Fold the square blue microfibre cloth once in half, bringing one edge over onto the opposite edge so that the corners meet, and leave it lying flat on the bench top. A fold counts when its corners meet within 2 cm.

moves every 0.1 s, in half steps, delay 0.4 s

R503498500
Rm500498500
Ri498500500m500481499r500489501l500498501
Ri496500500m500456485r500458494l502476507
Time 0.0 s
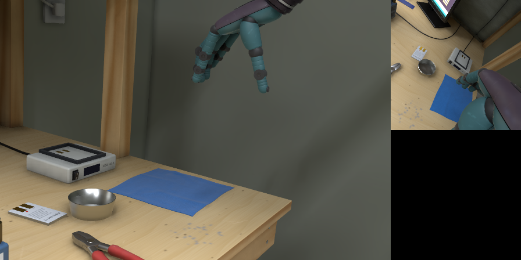C513 R520525440500600500415500552096t515488623i521606624m504606625r487607622l472604602e617430458

Ri495500500m502445462r502437467l506446496
Rm502459456r503450447l507439468
Ri498500500m502483469r502477457l505462455
Rl501489465
Rm500499494l500500486
Rt500501500i500499500m500500496r500501495l500501493
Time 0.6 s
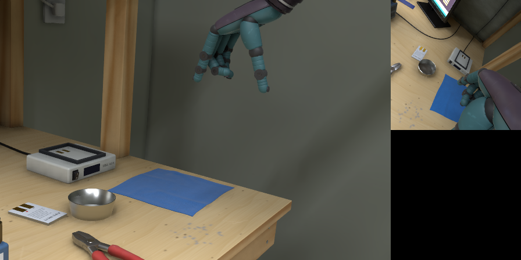C513 R520525440500600500415500552073t515488623i516605624m505548591r489543590l477550597e617430458

R498514509t500512501i500489501m500500497
R490536520500498500500t500514501i500488501
R479566535t500515501i500485501
R469592550500496500500t500513500i500486500
R463612559t500513500i500487500
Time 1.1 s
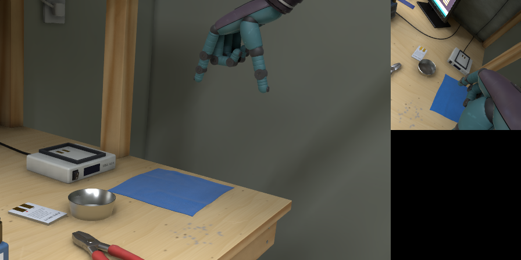C513 R520525440500600500415500552066t515491624i516601625m506544575r490540567l478539560e616430458

R461622562499496501500t500513500i500488500
R462626560499496501500t500512500i500488500
R462628560499494501500t500510500i500488500
R466626556t500509500i500495500
R469620553500496500500t500502500i500496500
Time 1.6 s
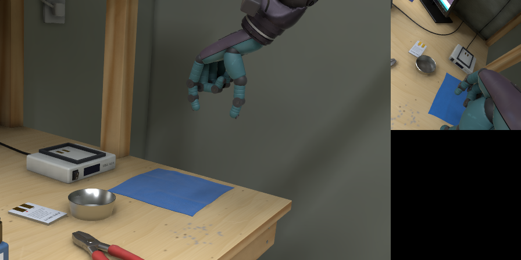C513 R513542449501600500414500551033t515514624i516579625m506544575r490540566l478539559e603435462

R475606542500496500500t500503500i499498500
R480588534t500502499i500496499m500500499
R488562522t501511497i501489497m500500497r500500497l501500498
Rt500504499i500496499m500500499r500500499l501500500
Rt501508499i501493499m500500498r500500498l500500499
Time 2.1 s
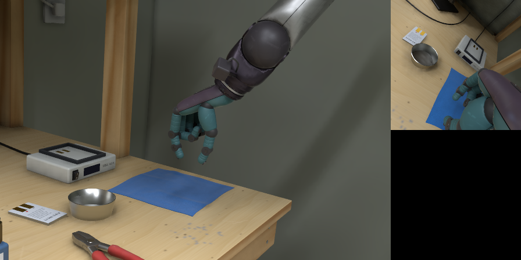C513 R506566459501600499412501548017t515524625i516568625m506544575r490540566l478539559e585446466

Rt499495502i499505502m500500502r500500502l500500501
Ri499506501l500500501
Ri499506501
hold
hold
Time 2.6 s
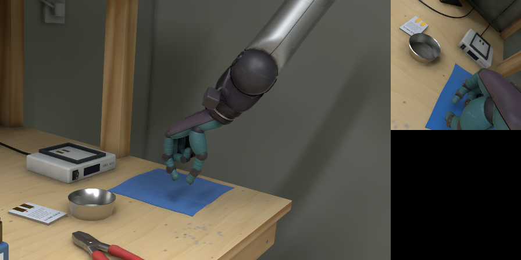C513 R504574462501600500412501547005t516532623i516561624m506544572r490540565l478539558e579451467

hold
R504498501
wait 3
R503524500
R504548498
R504566498
R504566498500502500500
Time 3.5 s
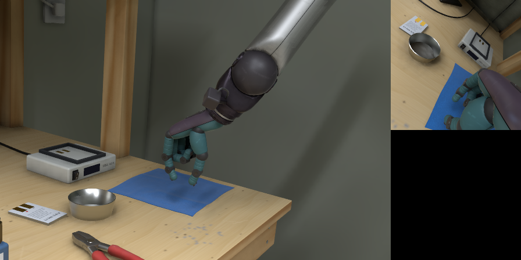C513 R505574462501600500412501547014t515526625i515567625m506544574r490540566l479539559e579450467

R504554498
R503542500
R503526500
hold
hold
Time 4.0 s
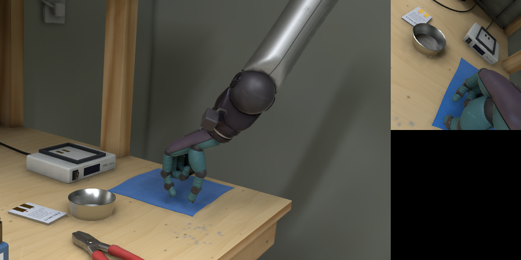C513 R505586462501600500412501548014t515526625i515567625m506544574r490540566l479539559e572457468

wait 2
R501504501t501506500i500496500
R500504503
R497504503t500507500i500496500
R496506504t500506500i500495500
R496506504t500506499i500495500
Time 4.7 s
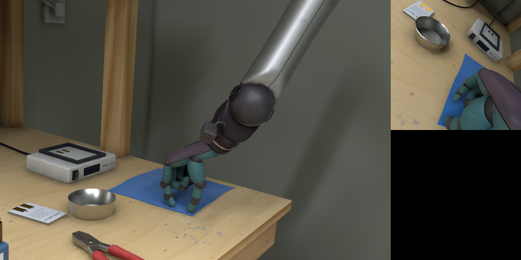C513 R505588462501600500413501548013t515526625i515566625m506544574r490540566l479539559e571459468

R496506507t500507499i500495500
R496506507t501507499i501495500
R497506506i501495500
R496504504t500504500i500496500
R496504504500500500500t500504500i500495500
